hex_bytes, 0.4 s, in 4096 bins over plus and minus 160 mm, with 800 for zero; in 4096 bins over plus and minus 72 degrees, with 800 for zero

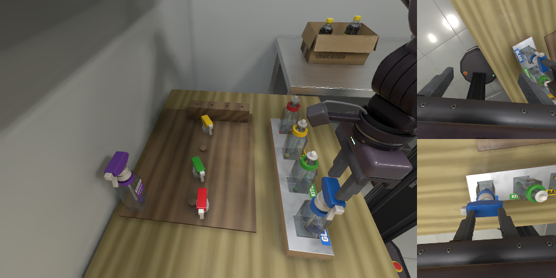R 233 328 212, 0 100 0, 14 0 99, 38. L 363 176 52, 0 100 0, -74 0 67, 110. Base. Camera 562, -1 70 71, 100 2 0

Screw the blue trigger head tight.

7FF7F88037FE8072D3A77800800800800800800000800800800
